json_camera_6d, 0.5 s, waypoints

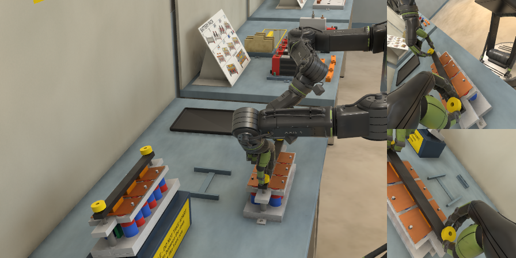R 264 18 1656, 5 91 41, -99 10 -10, 21, tips 14 28 124, 24 64 125, 6 64 124, -10 42 56, -22 41 51. L 185 126 1421, 4 91 41, -39 39 -83, 21, tips 14 -29 124, 24 -65 125, 6 -65 125, -10 -42 57, -22 -42 51. Base. Camera 822, -4 -91 -40
{"right": {"position": [0.264, 0.018, 1.656], "rotation": [0.131, 0.397, -0.909, -0.990, 0.097, -0.100], "gripper": 0.021, "thumb": [0.014, 0.028, 0.124], "index": [0.024, 0.064, 0.125], "middle": [0.006, 0.064, 0.124], "ring": [-0.010, 0.042, 0.056], "little": [-0.022, 0.041, 0.051]}, "left": {"position": [0.185, 0.126, 1.421], "rotation": [0.921, 0.130, -0.367, -0.387, 0.394, -0.833], "gripper": 0.021, "thumb": [0.014, -0.029, 0.124], "index": [0.024, -0.065, 0.125], "middle": [0.006, -0.065, 0.125], "ring": [-0.010, -0.042, 0.057], "little": [-0.022, -0.042, 0.051]}, "base": [0.000, 0.000, 0.000]}

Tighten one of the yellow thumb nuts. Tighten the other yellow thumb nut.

{"right": {"position": [0.264, 0.018, 1.655], "rotation": [-0.201, 0.406, -0.891, -0.979, -0.041, 0.202], "gripper": 0.029, "thumb": [0.014, 0.023, 0.124], "index": [0.024, 0.071, 0.125], "middle": [0.006, 0.070, 0.125], "ring": [-0.010, 0.042, 0.056], "little": [-0.022, 0.041, 0.052]}, "left": {"position": [0.186, 0.126, 1.421], "rotation": [0.748, 0.243, -0.618, -0.662, 0.331, -0.672], "gripper": 0.029, "thumb": [0.015, -0.023, 0.124], "index": [0.024, -0.071, 0.125], "middle": [0.006, -0.070, 0.125], "ring": [-0.010, -0.041, 0.058], "little": [-0.021, -0.041, 0.051]}, "base": [0.000, 0.000, 0.000]}
